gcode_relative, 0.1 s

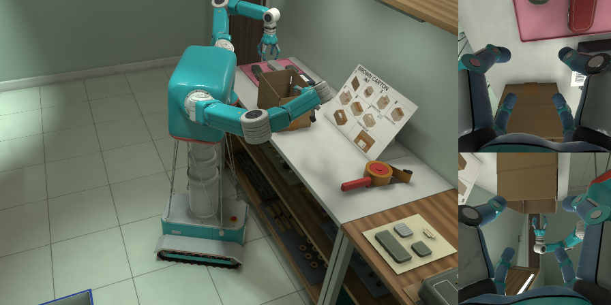R 451 -123 282, -18 79 -58, -78 24 57, 85, tips 0 -49 123, 49 0 123, 0 49 123, -49 0 123. L 278 453 198, 0 -1 -100, 38 93 0, 75, tips 0 44 123, 44 0 123, 0 -44 123, -44 0 123. Base. Camera 313 -1585 1112, -9 78 -61, 99 13 2

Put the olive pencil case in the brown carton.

T1 G91 G1 X0.0 Y0.0 Z0.0 A0.0 B0.0 C0.0 S86.3
T2 G91 G1 X-8.5 Y23.9 Z-16.2 A0.1 B0.1 C-0.2 S74.8
